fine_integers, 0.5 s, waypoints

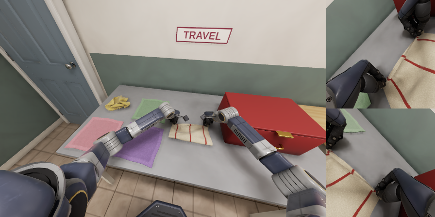R 640 -173 819, 0 0 -100, 97 26 0, 0, tips 15 41 124, 22 49 125, 7 49 126, -13 47 122, -28 49 110. L 614 36 818, 0 0 -100, -97 26 0, 0, tips 16 -41 125, 22 -49 125, 7 -48 126, -12 -47 122, -28 -49 109. Base. Head 12 43. Camera 116 16 1405, 72 15 -68, 20 -98 0
64039,-17279,81861,-19156,-24893,56,0,1517,4087,12419,2209,4887,12524,725,4888,12578,-1285,4683,12186,-2766,4889,10962,61419,3616,81760,19076,-24949,43,0,1586,-4110,12487,2216,-4876,12520,686,-4809,12552,-1248,-4692,12202,-2763,-4894,10926,0,0,0,2018,7438

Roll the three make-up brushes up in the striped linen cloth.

64045,-17348,81844,-19160,-24895,62,3257,1505,2326,12381,2075,7048,12487,402,6938,12499,-1223,6686,12129,-2770,6890,10912,61426,3646,81720,19072,-24958,31,3240,1488,-2353,12425,2119,-6964,12531,379,-7060,12548,-1276,-6906,12199,-2755,-6972,10901,-21,7,-2,2018,7438
